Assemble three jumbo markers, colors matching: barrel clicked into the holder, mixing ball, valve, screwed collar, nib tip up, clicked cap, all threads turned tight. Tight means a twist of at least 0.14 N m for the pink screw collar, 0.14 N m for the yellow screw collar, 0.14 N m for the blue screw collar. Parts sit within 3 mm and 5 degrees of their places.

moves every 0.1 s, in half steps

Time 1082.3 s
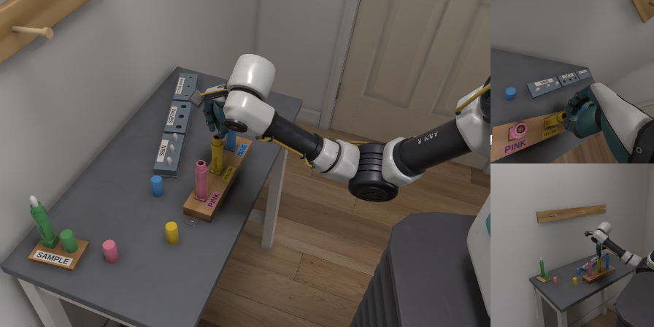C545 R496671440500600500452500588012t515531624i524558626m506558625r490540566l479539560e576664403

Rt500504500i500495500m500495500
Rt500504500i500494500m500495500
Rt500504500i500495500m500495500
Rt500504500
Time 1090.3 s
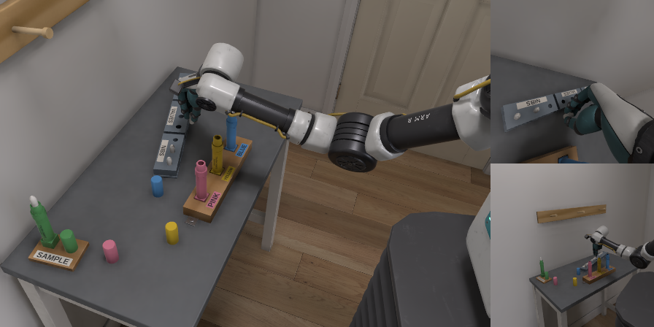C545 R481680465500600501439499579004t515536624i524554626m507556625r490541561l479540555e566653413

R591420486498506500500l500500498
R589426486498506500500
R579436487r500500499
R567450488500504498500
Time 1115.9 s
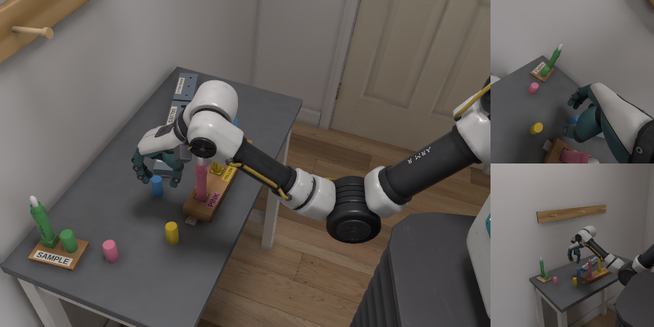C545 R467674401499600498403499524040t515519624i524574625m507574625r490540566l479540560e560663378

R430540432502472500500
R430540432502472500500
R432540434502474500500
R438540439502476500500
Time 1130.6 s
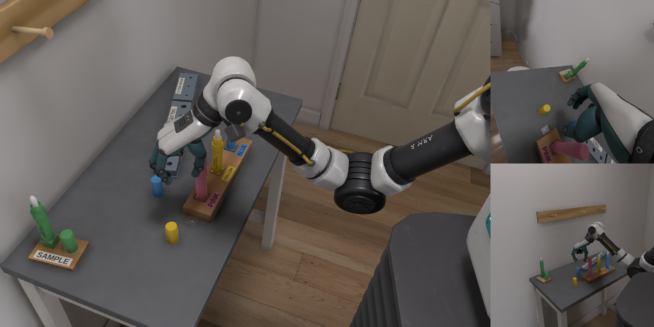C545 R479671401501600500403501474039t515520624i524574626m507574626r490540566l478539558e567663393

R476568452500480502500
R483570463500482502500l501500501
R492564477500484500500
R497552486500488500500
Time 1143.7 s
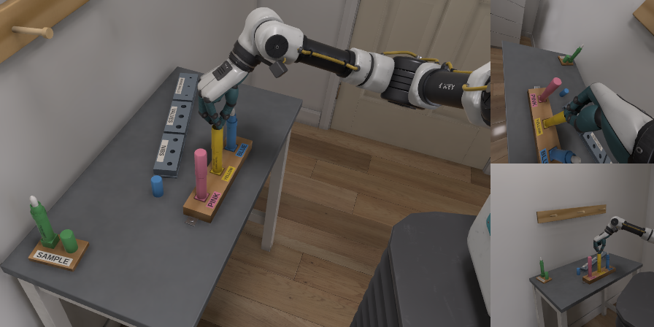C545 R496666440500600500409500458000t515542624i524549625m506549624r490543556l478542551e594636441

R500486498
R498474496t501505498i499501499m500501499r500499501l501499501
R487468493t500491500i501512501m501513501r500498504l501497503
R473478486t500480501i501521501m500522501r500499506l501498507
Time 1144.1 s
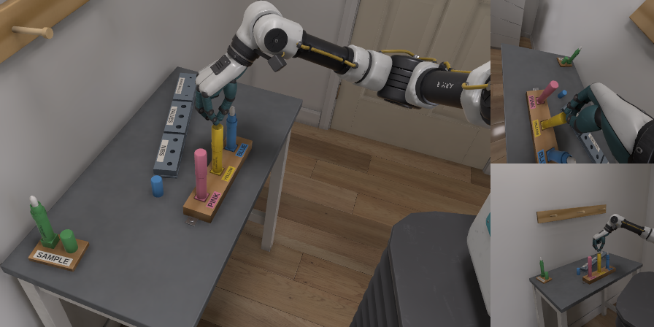C545 R495662440500600500409500458001t515539623i524555625m507556625r490542558l479540553e592636441

R450496476500498502500t500478501i501521500m500522501r500498508l500499504
R431514468502496500500i499514500l500500503
R414530462502494500500l500500502
R408540458500494500500r500500502
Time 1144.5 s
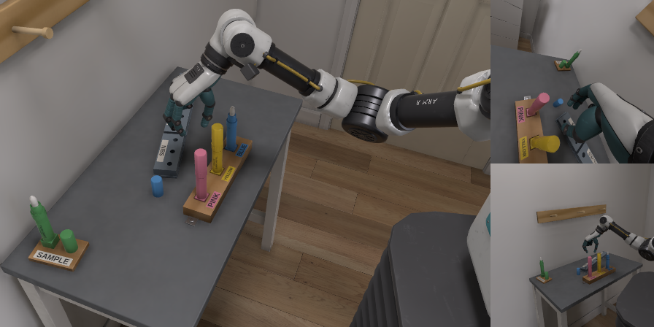C545 R480666434500600500411500455038t515520624i524573626m507574625r490540565l478540558e574646427

R412550460i500501500l500500502
R422558463502496502500
R437568470502496502500
R454570478502496502500
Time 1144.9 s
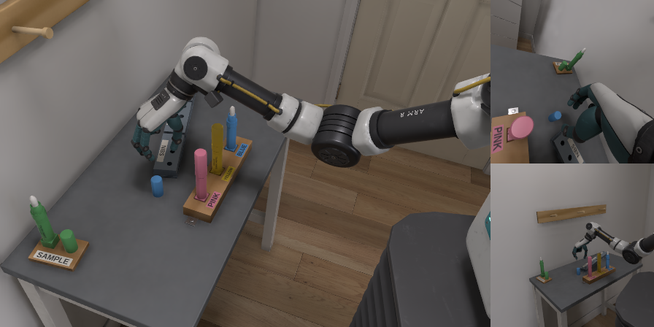C545 R465679427500600500412500452039t515519624i524574626m507574625r490540566l478540559e557648411

R471566487502496500500
R485556493
R496542496
R500526498500500502500
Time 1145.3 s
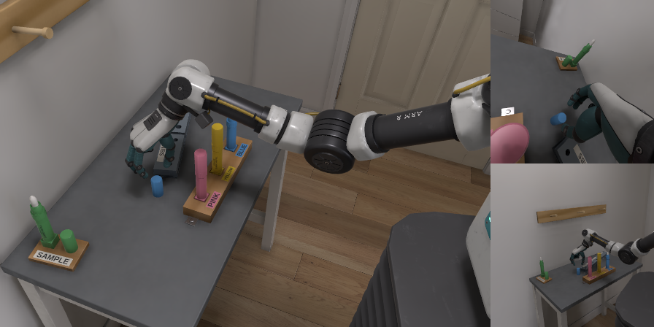C545 R461690426501600500413501451039t515519624i524574626m507574625r490540566l478540559e553647406

R502510498
hold
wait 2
R502498500
R502502500
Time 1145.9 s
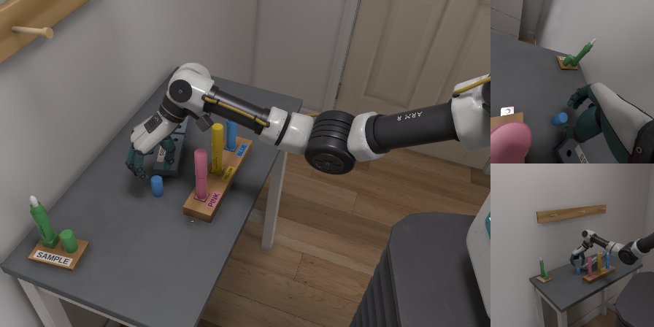C545 R461691426500600500413500451039t515519624i524574626m507574625r490540566l478540559e553648406

R502508500
R502512498
R502518498
R502524498
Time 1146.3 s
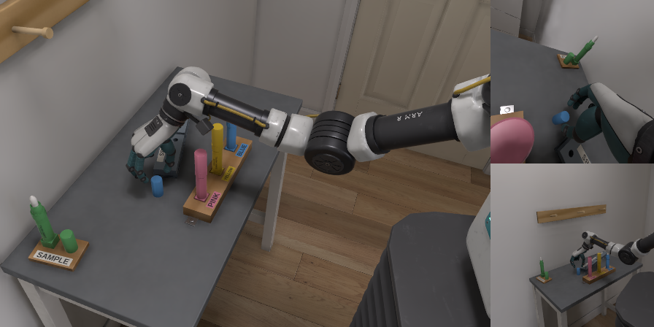C545 R461694426500600500413500451039t515519624i524574626m507574625r490540566l478540559e553648406

R502526498
R502524498
R502518498
R502512498
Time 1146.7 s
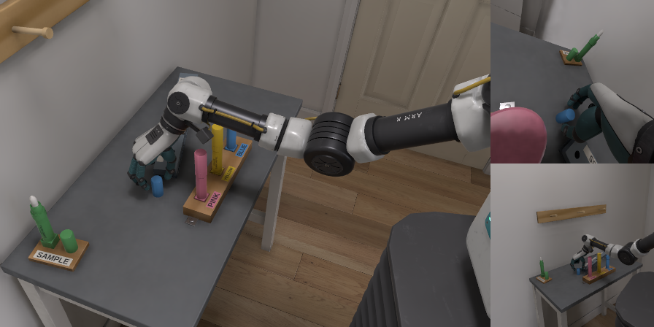C545 R461700426500600500413500451039t515519624i524574626m507574625r490540566l478540559e552648405

R502504498
hold
hold
Rt500505500i500494500m500495500
hold
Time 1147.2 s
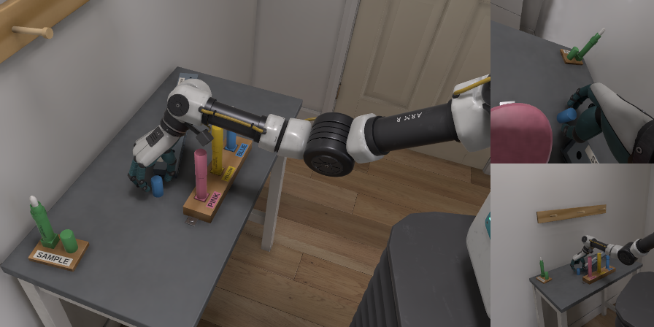C545 R461701426500600500413500451038t515520624i524573626m507573625r490540566l478540559e552648405

Ri500494500m500495500
Rt500503500i500494500m500495500
Rt500503500i500494500m500495500
Rt500503500i500494500m500495500
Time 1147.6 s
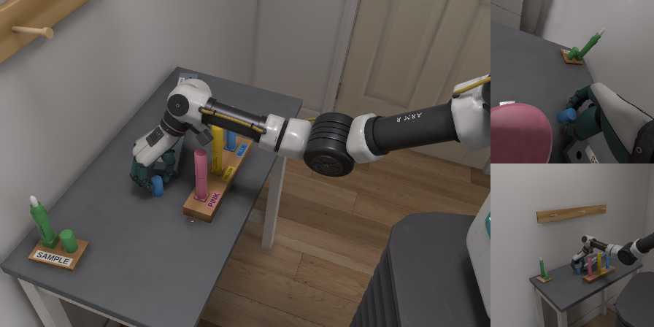C545 R461701426500600500413500451025t515525624i524564626m507566625r490540566l478540559e552648405

Rt500504500i500494500m500495500
Rt500499500i500499499m500495500
Rm500495500
Rm500494500
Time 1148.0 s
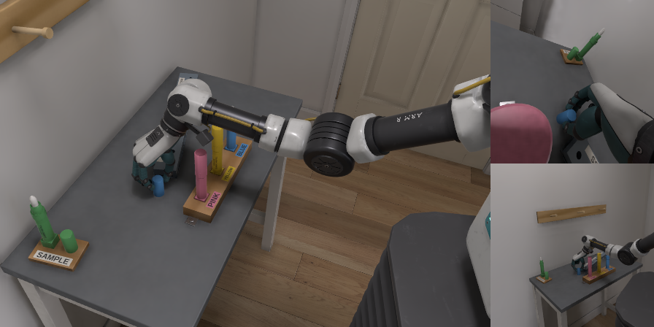C545 R461701426500600500413500451022t515524624i524562625m507561626r490540566l478540559e552648405

Rt500505499i500497499m500499499
Rt500509499i499495500m499499499r500500498l501500499
R504494498r500500497l501500497
R504482500502498500500
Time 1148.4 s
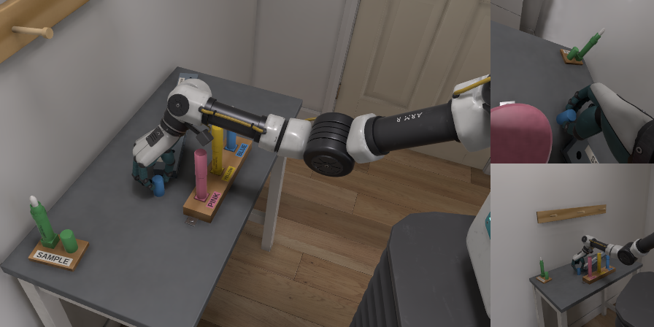C545 R461700426500600500413500451020t515526624i524561626m506561626r490540565l479540558e552648405

R506466501502496500500m500497499r500500497
R515444511500494500500i500496498r500500497l500500498
R530430521500492500500l500500498
R545422536500490500500r500500497l500501498
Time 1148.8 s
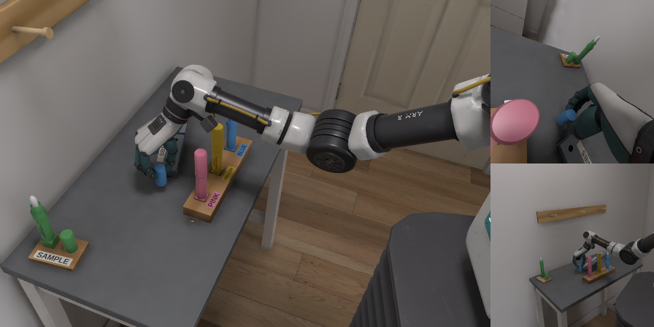C545 R464691428500600501415500447020t515526625i524561625m506560626r490540561l479540555e555648409

R558422545500490500500t500508498i499495499r500501498l500501498
R565426552500488500500m500497498r500501498l500501498
R567432554498488500500t501509498r500501498l500501498
R570436558498488500500i499495498r500501498l500501498
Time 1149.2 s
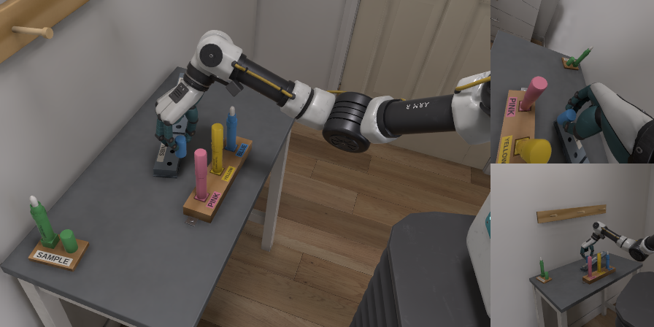C545 R476677439499600501419500441019t515526624i524561626m506560625r490541559l478541553e565645422

R572436558500488500500r500501498
R572436558500488500500
R571438556500488498500
R567444552500490498500m500497499r499501499
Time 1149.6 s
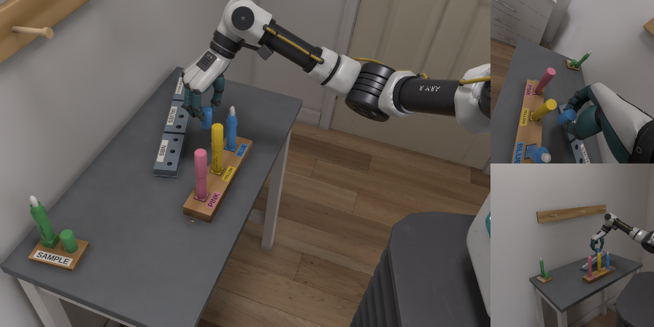C545 R490665450499600501425500434019t515526624i524561625m506560625r490542557l478542551e577637436

R561448549500490500500t501507499m500498500
R552458541500492500500t500506499i499496499r500501500
R543470532498494500500r500500501l501499501
R530484521498496500500
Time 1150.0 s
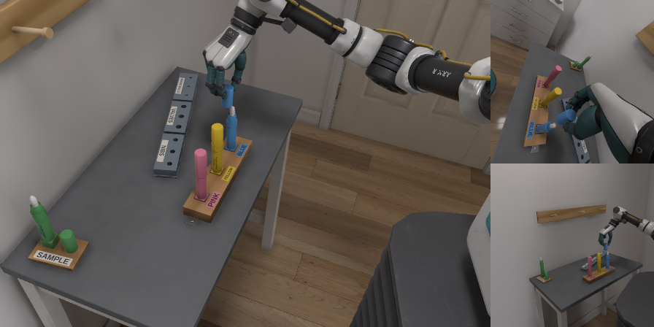C545 R501657459499600501428500430020t515526625i524561625m506561626r490543557l478542551e586627445

R519494514500496500500
hold
R504498500
hold
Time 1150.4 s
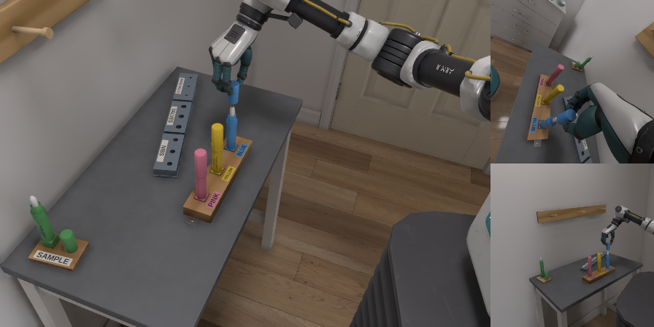C545 R503657461499600501430500429020t515526625i524561625m506561626r490542558l479541552e588625446

hold
R502498496500500498500
R501502494500500496500
R501508494
R502512496
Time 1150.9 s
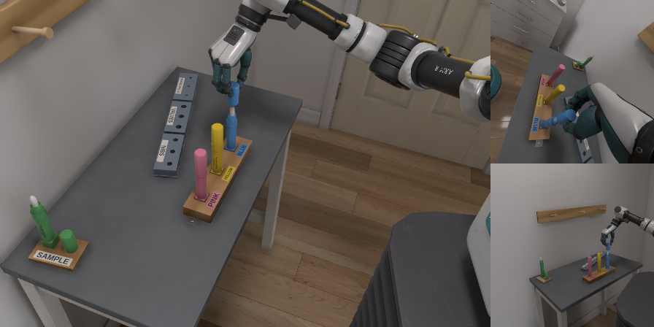C545 R503658461501600500430501429020t515526625i524561625m506561626r490542558l479541552e587626446

R502516498
R502520498
R502524498
R504524498
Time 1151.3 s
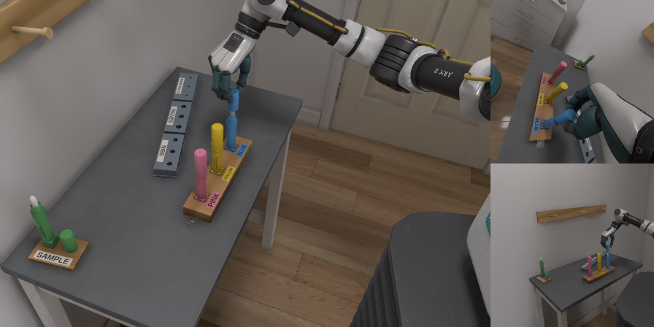C545 R503663461501600500430501429020t515526625i524561625m506561626r490542558l479541552e587628445

R502522496
R502522496
R502524496
R502522498
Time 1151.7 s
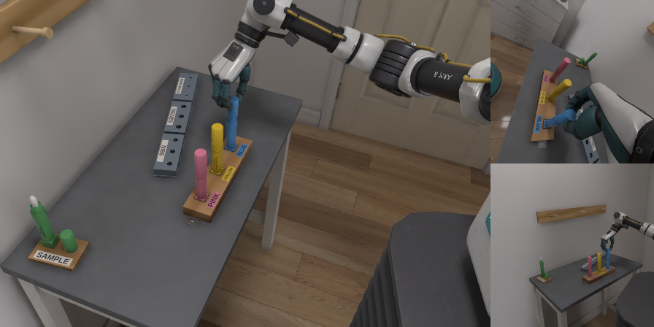C545 R503668461501600500430501429020t515526625i524561625m506561626r490542558l479541552e588630444

R502518498
R502510498
R502504498
Rt502507498i499495498r500500501l500500501
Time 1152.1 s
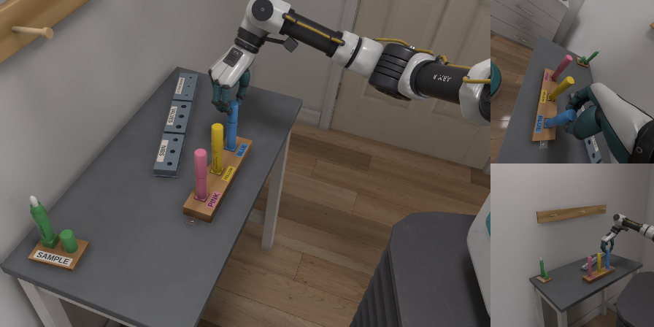C545 R503671461501600500430501429019t514526625i524561625m506561625r490542558l479541552e587631443

Rt502508498r499500500
Rt502509498i499495499m500497499r500500499l500501500
Rr500501498l500501499
Rt501504499i499497499m500499499r500500499l500500499
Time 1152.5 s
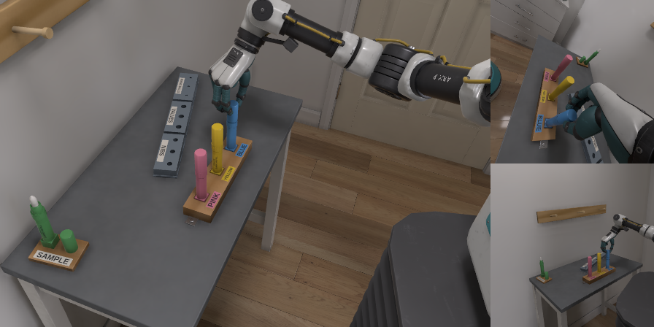C545 R503671461501600500430501429019t515526624i524561625m506560625r490542557l478542552e587631443

Rt500499500i500500499m499500500r500500501l500499501
Rt500498500i500502499m500502500
Rt500496500i500504500m500505500
hold
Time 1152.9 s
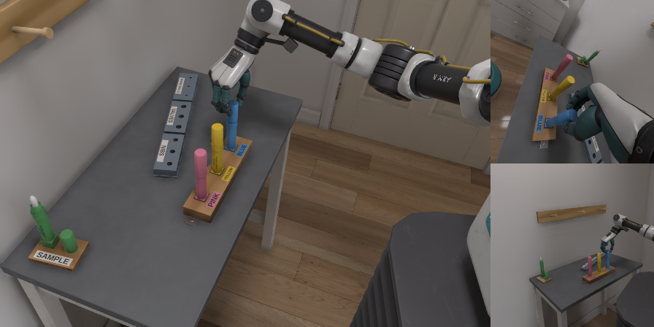C545 R503672461501600500430501429024t515524624i524563625m506563625r490542558l478541553e587631443

Rt500498500i500505500m500505500r500500501
Rt500502500i500504500m500504500r500498503l500500502
Rr500499504
R504490498r500500504l501498503
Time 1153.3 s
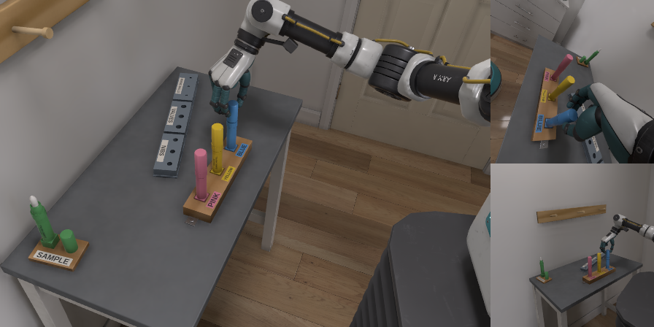C545 R503672461501600500430501429029t515524624i524568625m506568625r490541561l478541555e587631443

R504480500r500501503l501498503
R504470500t500501500r500500502l501499503
R504466500500500502500r500500502
R506468499l500500502
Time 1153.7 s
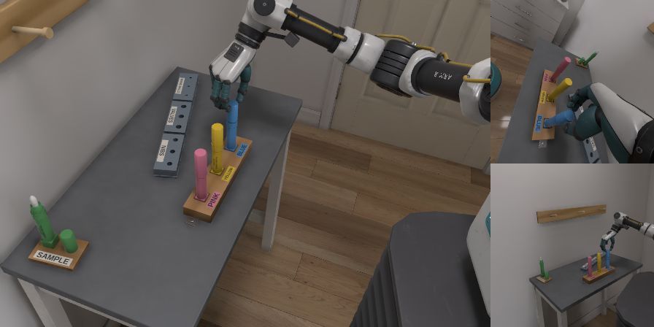C545 R504667461501600500430501429028t515525624i524568625m506569625r490541564l479539558e588629444

R506476499r500499501
R504484498r500499501
R502490498
hold
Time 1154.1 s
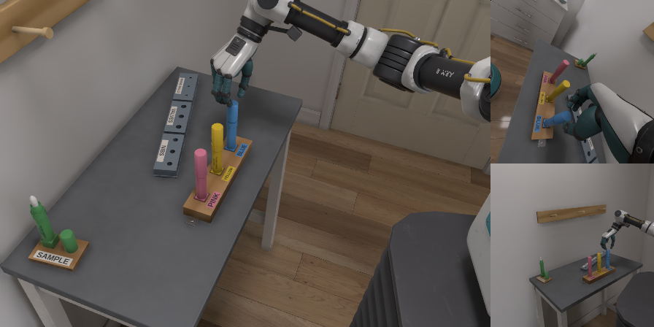C545 R504664461500600500430501429028t515525624i524568625m506569625r490541566l478539559e589627445

R502496498
hold
Rt500505500i500497500m500495500
hold
Ri500497500m500495500
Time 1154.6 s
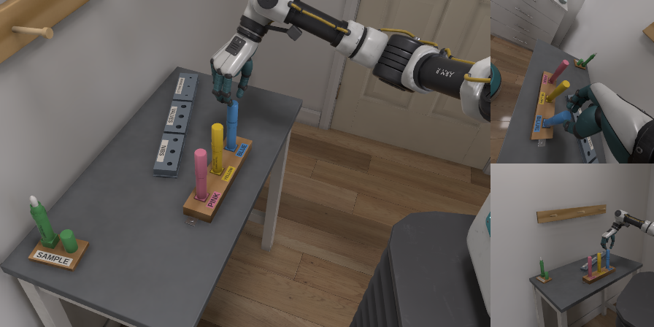C545 R504664461500600500430501429021t515529624i524565625m506564625r490541566l478539559e589627445

Rt500504500i500497500m500495500
Rt500504500i500497500m500495500
Ri500497500m500495500
Rt500504500i500497500m500495500
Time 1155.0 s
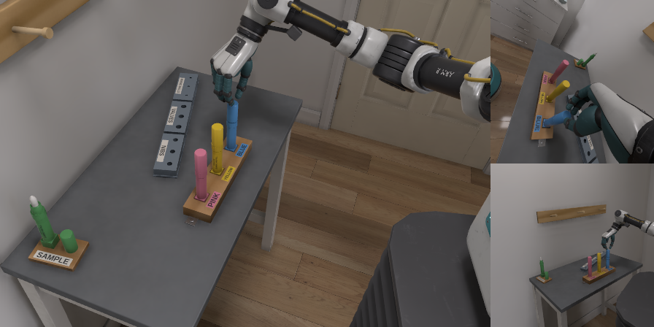C545 R504664461500600500430501429012t515533624i524562625m506559625r490541566l478539559e589627445

Rt500504500i500497500m500495500
Rt500504500i500497500m500495500
Rt500504500i500496500m500495500
Rt500504500m500496500
